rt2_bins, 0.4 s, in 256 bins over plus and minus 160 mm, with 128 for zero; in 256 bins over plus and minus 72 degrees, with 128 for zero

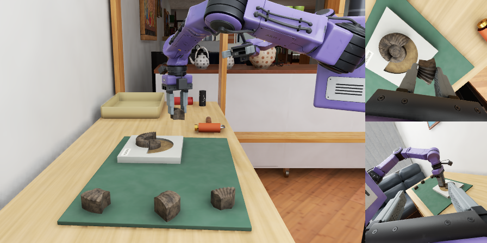R 487 -159 324, 1 100 -7, 98 -2 -18, 94. L 560 195 138, 0 -1 -100, -54 -84 0, 39. Camera 25 1075 371, 49 -84 -26, -86 -50 0

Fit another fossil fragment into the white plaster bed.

0 128 128 128 128 128 128 0 151 148 99 128 128 160 178
